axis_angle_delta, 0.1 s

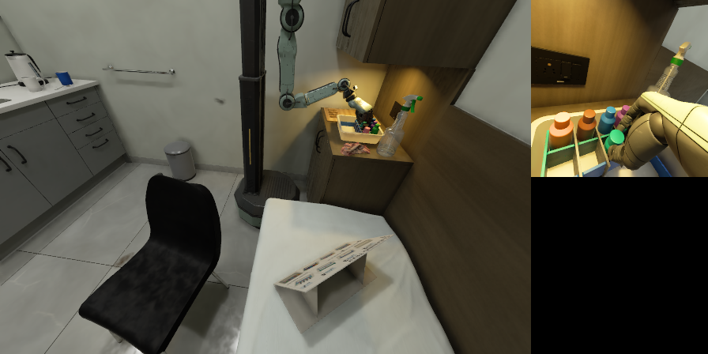R 589 -10 902, 31 12 -94, 69 -71 14, 15, tips 20 33 149, 20 80 150, 8 54 76, -13 52 68. Base. Camera 164 -1278 1375, -11 78 -62, 99 17 3

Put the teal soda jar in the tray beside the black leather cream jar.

position: 0.0 0.0 0.1; gripper: 1.6; thumb: 0.0 -0.1 0.0; index: 0.0 0.1 0.0; middle: 0.0 0.0 0.0; ring: 0.0 0.0 0.0
base: 0.0 0.0 0.0
